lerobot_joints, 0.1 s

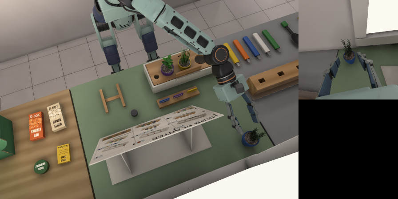R joints 6 64 45 74 64 -28 86, 827 246 105, 80 18 -58, 23 -97 1, 67. Torso joints 355. Base. Camera 950 -140 891, -40 10 -91, 35 94 -5
{"j1.pos": 6.2, "j2.pos": 63.9, "j3.pos": 45.5, "j4.pos": 74.3, "j5.pos": 63.8, "j6.pos": -28.5, "j7.pos": 86.2, "grip.pos": 48, "t1.pos": 354.6, "forward.pos": 0.0, "left.pos": 0.0, "turn_left.pos": 0.0}

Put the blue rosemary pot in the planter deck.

{"j1.pos": 4.4, "j2.pos": 67.1, "j3.pos": 44.5, "j4.pos": 69.0, "j5.pos": 65.6, "j6.pos": -27.1, "j7.pos": 83.3, "grip.pos": 58, "t1.pos": 354.5, "forward.pos": 0.1, "left.pos": 0.1, "turn_left.pos": 0.0}
